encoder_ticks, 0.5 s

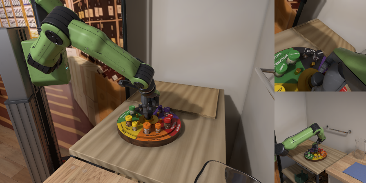R joints -39 129 88 42 86, 507 -370 74, 0 0 -100, 55 83 0, 23, tips 15 20 125, 16 73 126, 6 45 70, -10 42 62. Torso joints 621. Base. Camera 341 -1008 444, 17 91 -38, 98 -19 -2
1599,3511,3051,2524,3027,23,15,20,125,16,73,126,6,45,70,-10,42,62,621,0,0,2048

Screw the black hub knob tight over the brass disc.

1598,3512,3050,2524,3027,1,1,37,124,30,56,124,6,45,69,-10,42,62,621,0,0,2048
